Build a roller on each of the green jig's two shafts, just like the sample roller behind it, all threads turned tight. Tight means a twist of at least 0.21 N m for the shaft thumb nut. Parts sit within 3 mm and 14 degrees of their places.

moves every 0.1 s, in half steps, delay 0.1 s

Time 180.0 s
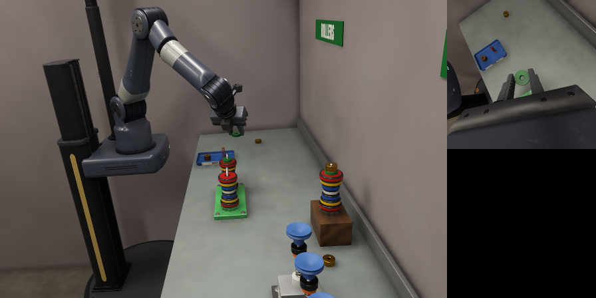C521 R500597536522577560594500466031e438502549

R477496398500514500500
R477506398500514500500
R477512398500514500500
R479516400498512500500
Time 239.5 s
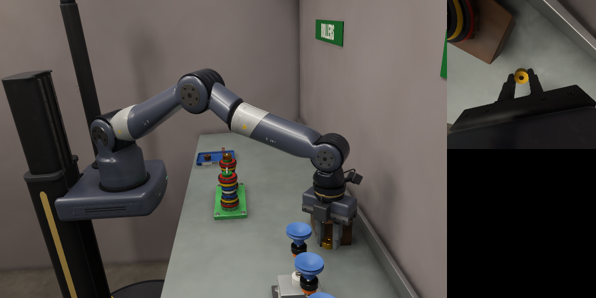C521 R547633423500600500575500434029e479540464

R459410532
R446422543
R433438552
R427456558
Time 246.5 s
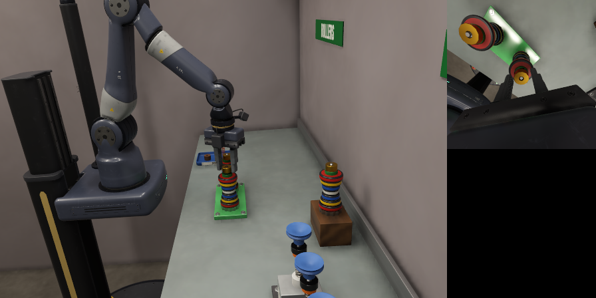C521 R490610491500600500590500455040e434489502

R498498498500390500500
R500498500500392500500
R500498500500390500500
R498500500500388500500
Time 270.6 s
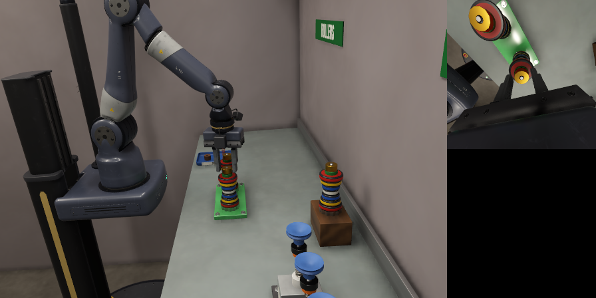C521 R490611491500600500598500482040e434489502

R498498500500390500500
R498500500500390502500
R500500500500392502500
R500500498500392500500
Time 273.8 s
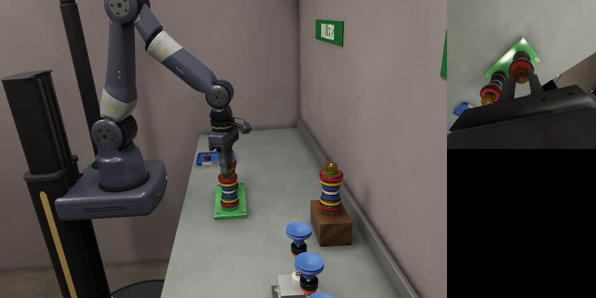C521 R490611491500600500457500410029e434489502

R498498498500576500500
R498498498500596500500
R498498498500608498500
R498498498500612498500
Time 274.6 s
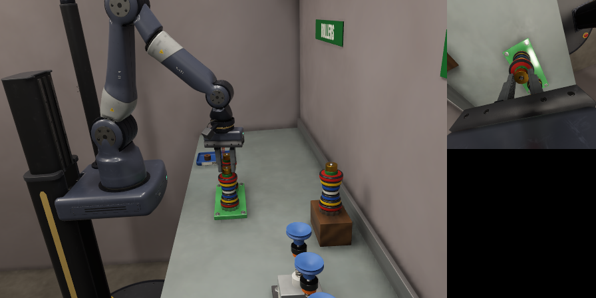C521 R490611491500600500405500530029e434489502

R498498498500612498500
R498498498500612498500
R498498498500612500500
R498498498500610500500
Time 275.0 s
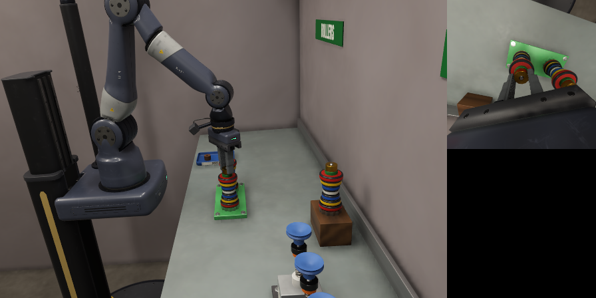C521 R490611491500600500458500591029e434489502

R498498498500610500500
R498498498500612498500
R498498498500610498500
R498498498502610498500
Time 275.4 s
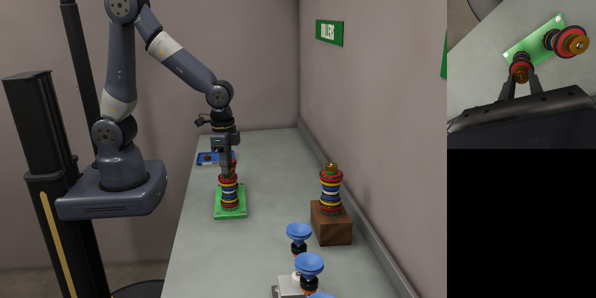C521 R490611491500600499539501592029e434489502

R498498498502612498500
R498498498502610500500
R498498498500610500500
R498498498500612498500
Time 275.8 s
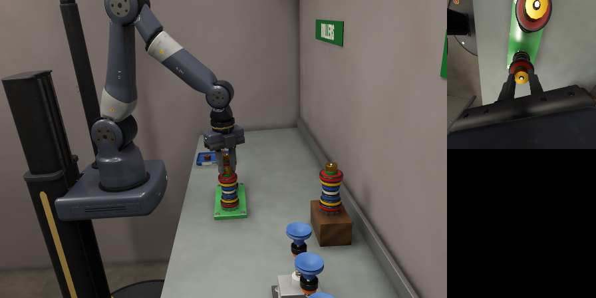C521 R490611491500600500594500534029e435489502

R498498498500610498500
R498498498500610498500
R498498498500610498500
R498498498500612498500
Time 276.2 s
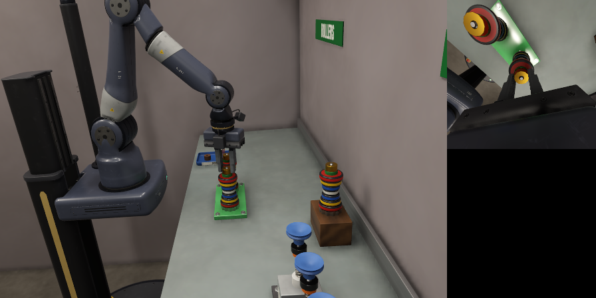C521 R490611491500600500593500463029e435489502

R498498498500606500500
R498498498500596500500
R498498498500582500500
R498498498500566500500
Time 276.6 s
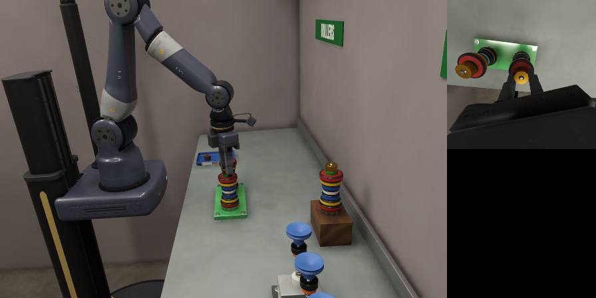C521 R490611491500600500532500405029e435489502

R498498498500546500500
hold
R498498498500506500500
hold
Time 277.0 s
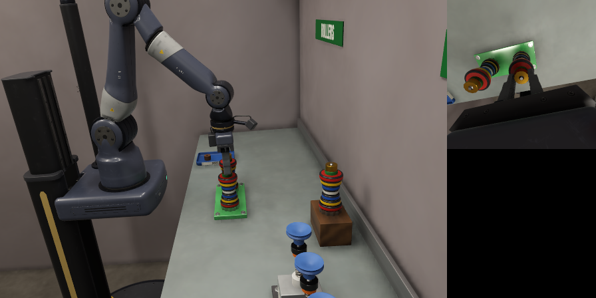C521 R490611491500600500505500400029e435489502

hold
R498498498500498500512
hold
hold
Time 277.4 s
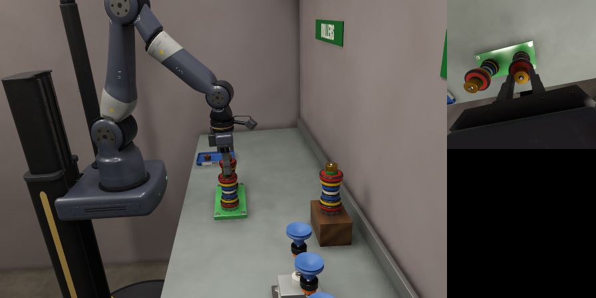C521 R490611491500600500505500400038e435489502

hold
R500500500500484500500
R500500500500454500500
R498500500500426500500
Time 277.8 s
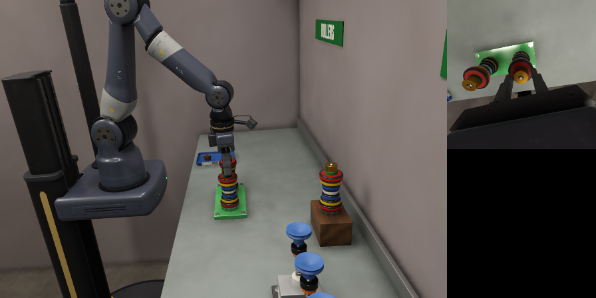C521 R490611491500600500515500401041e435489502

R498500500500404500500
R498498500500394500500
R500498500500390500500
R500500500500392500500
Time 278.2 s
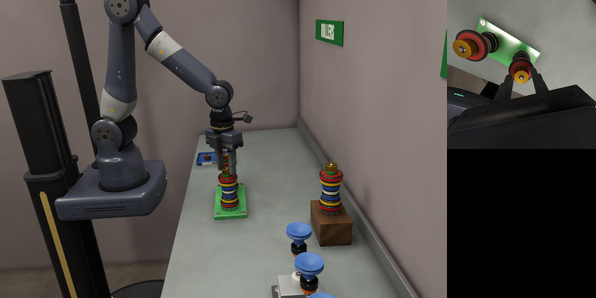C521 R490611491500600500577500436041e434489502

R500500500500390500500
R498500500500390500500
R498500500500390500500
R498500498498392500500
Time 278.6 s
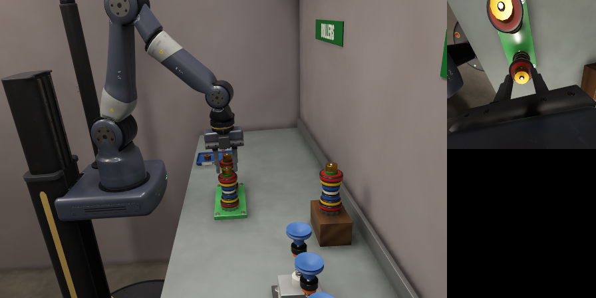C521 R490611491500600500599500513041e434489502

R500498498498390500500
R500498500500390500500
R498500500500390502500
R498500500500392502500
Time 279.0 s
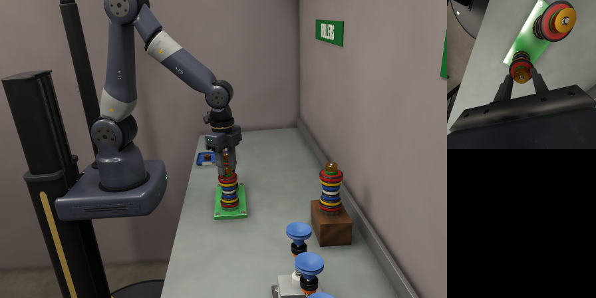C521 R490611491500600500557500582041e434489502

R500500500500390500500
R500500500500390500500
R498498498500392500500
R498498498500392500500
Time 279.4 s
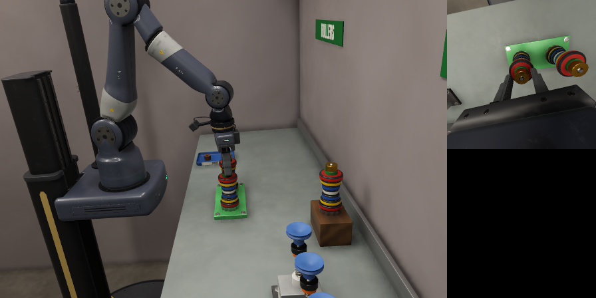C521 R490611491500600500478500598041e435489502

R500500500498390500500
R500500500498390500500
R498500500500390500500
R498498500500392500500
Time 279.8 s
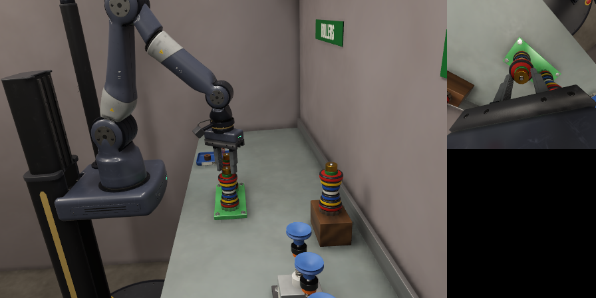C521 R490611491500600500413500550041e434489502

R500498500500390500500
R500500500500402500500
R500500498498420500500
R498500498498434500500
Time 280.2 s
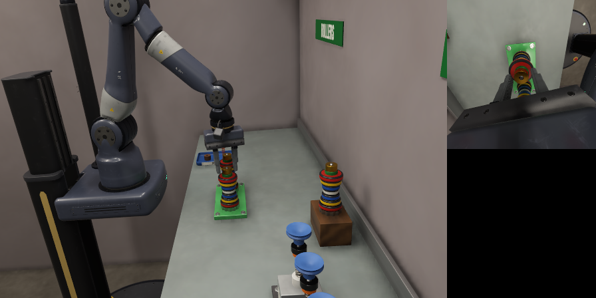C521 R490611491500600500403500476041e434489502

R498500500500442500500
R498500500500458500500
hold
R500498500500496500500
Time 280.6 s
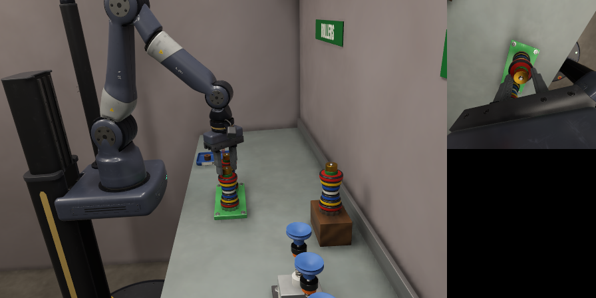C521 R490611491500600500418500442041e434489502

hold
R500500500500500500477
hold
hold
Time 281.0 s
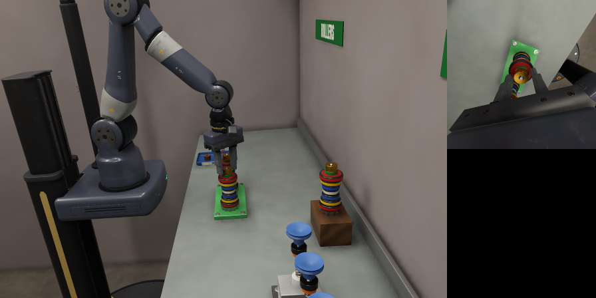C521 R490611491500600500419500442036e434489502

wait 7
R498500498
hold
hold
R498500498500532500500
R498500498500566500500
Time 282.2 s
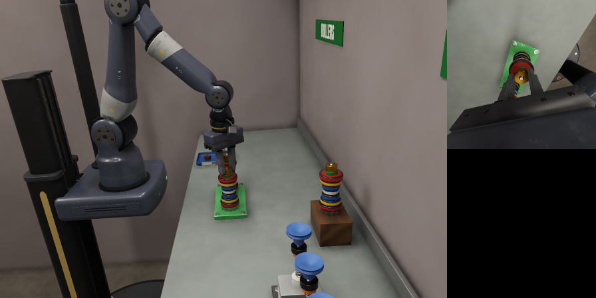C521 R490611491500600500419500442029e434489502

R498500498500588500500
R498500498502602500500
R498500498502608500500
R498500498500610500500
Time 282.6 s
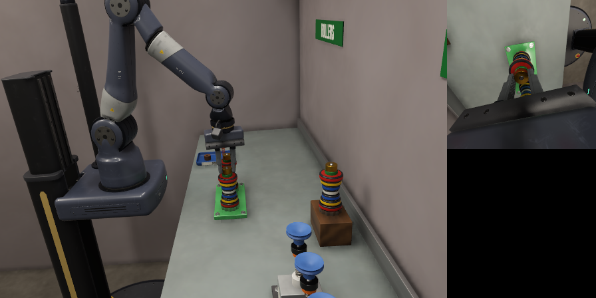C521 R490611491500600500400500499029e435489502

R498500498500610500500
R498500498500610498500
R498500498500612498500
R498500498500610500500
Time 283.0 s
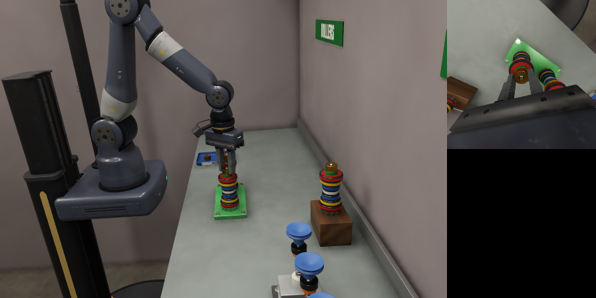C521 R490611491500600500431500573029e435489502

R498500498500590500500
R498500498500570500500
R498500498500562500500
R498500498500558500500
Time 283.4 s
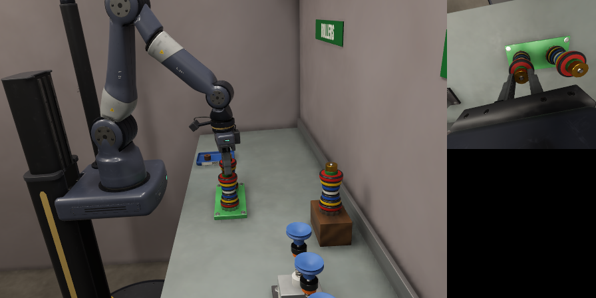C521 R490611491500600500493500600029e435489502

R498500498500560500500
R498500498500560498500
R498500498500558498500
R498500498500558500500
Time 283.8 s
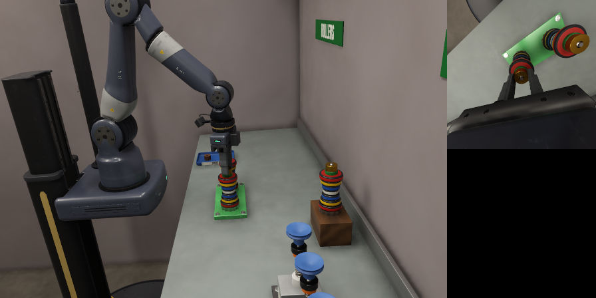C521 R490611491500600500536500593029e435489502

R498500498500558500500
R498500498500560500500
R498500498500560500500
R498500498500492500500
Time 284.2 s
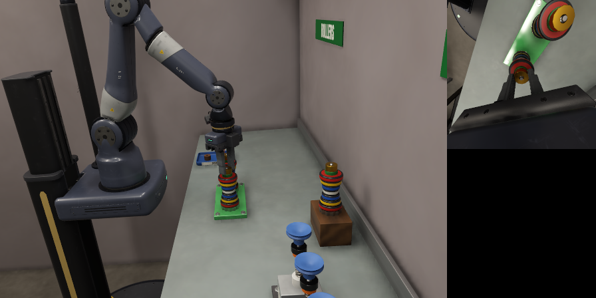C521 R490611491500600500572500570030e435489502

hold
R498500500
hold
hold
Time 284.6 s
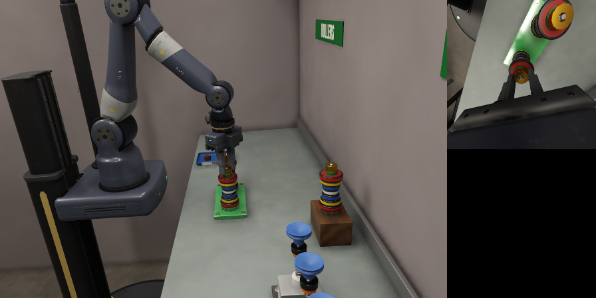C521 R490611491500600500569500572029e435489502

R498498500500510500500
R498498500500518500500
R498500500500516500500
hold
hold
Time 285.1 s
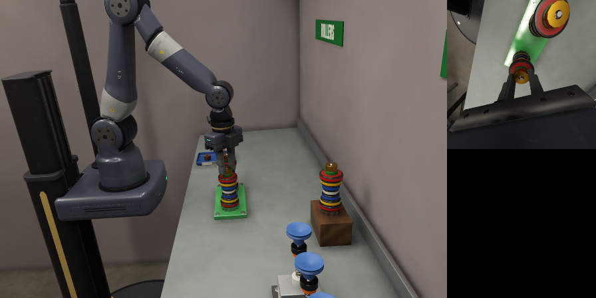C521 R490611491500600500575500567029e435489502

R500500498500502500515
hold
hold
R498498500
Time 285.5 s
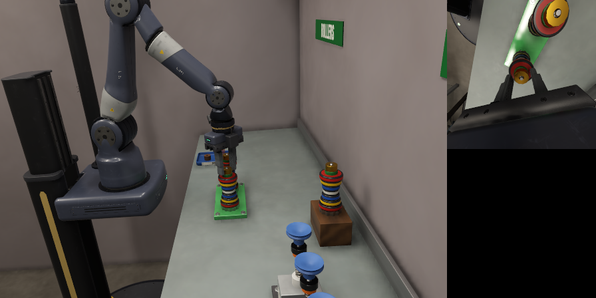C521 R490611491500600500575500566039e435489502

hold
hold
hold
R500480500
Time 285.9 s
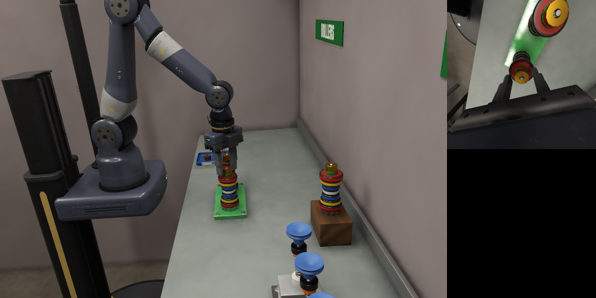C521 R490611491500600500576500566044e435489502

R498460500
R494440499
R486430501500500500536
R467430505
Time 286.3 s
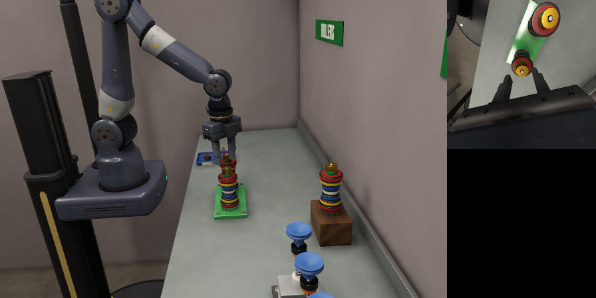C521 R489601491500600500576500566044e428487504

R449436508
R445450509
R453464508
R465476505
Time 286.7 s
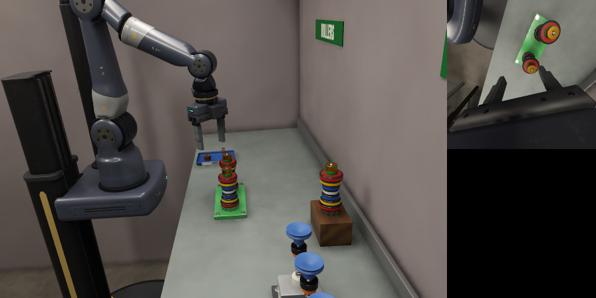C521 R479589493500600499576500566075e411484507

R478486502
hold
R496498500
hold
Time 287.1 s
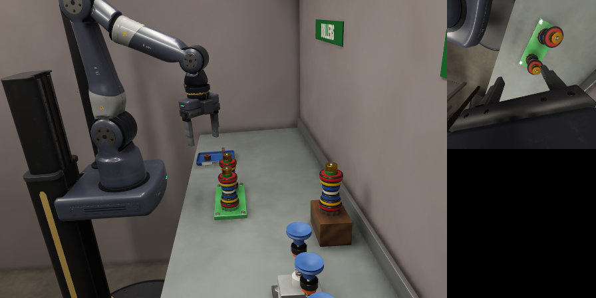C521 R475586494500600500576500566080e403484508

hold
hold
hold
hold
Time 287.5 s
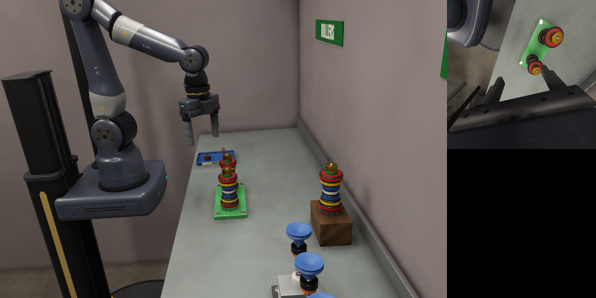C521 R475586494500600500576500566080e403484508

hold
hold
hold
hold
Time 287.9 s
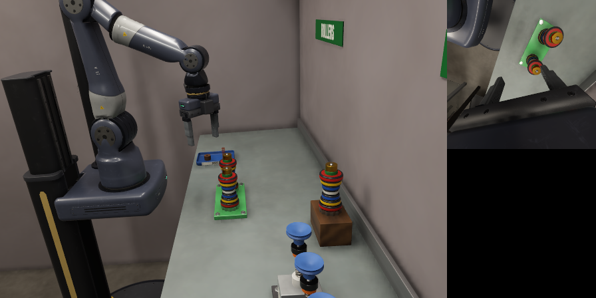C521 R475586494500600500576500566080e403484508

done
